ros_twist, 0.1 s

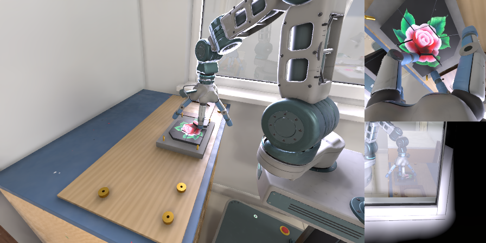R 417 3 60, 0 0 -100, 31 -95 0, 48, tips 0 -34 157, 109 0 150, 0 34 158, -110 0 149. Base. Camera 216 545 393, 40 -76 -51, -87 -49 4

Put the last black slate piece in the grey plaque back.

twist: {linear: {x: 0.000, y: 0.000, z: 0.000}, angular: {x: 0.00, y: 0.00, z: 0.00}}
gripper: {position: 0.033}
thumb: {thumb_x: 0.000, thumb_y: 0.000, thumb_z: 0.000}
index: {index_x: 0.000, index_y: 0.000, index_z: 0.000}
middle: {middle_x: 0.000, middle_y: 0.000, middle_z: 0.000}
ring: {ring_x: 0.000, ring_y: 0.000, ring_z: 0.000}
cmd_vel: {linear: {x: 0.000, y: 0.000}, angular: {z: 0.00}}
